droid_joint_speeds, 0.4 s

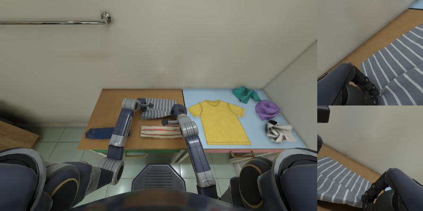R joints 20 -12 -35 111 -16 -44 21, 469 -93 856, 35 15 -92, 94 -6 35, 0, tips 15 35 125, 24 45 124, 7 48 125, -10 43 56, -22 42 51. L joints -6 15 -5 87 2 -65 8, 534 105 798, -1 -9 -100, -100 9 0, 0, tips 15 -34 124, 24 -47 124, 6 -47 124, -10 -43 56, -22 -42 51. Torso joints 597. Base. Head 0 54. Camera 105 0 1448, 58 0 -81, 0 -100 0

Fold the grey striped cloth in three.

[0.04, -0.33, 0.05, -0.07, -0.34, 0.49, 0.14, 0.99, 0.000, 0.000, 0.000, 0.000, 0.000, 0.000, 0.000, 0.000, 0.000, 0.000, 0.000, 0.000, 0.000, 0.000, 0.000, 0.00, 0.00, 0.00, 0.00, 0.00, 0.00, 0.00, 1.00, 0.000, 0.000, 0.000, 0.000, 0.000, 0.000, 0.000, 0.000, 0.000, 0.000, 0.000, 0.000, 0.000, 0.000, 0.000, 0.000, 0.000, 0.000, 0.000, 0.00, 0.00]
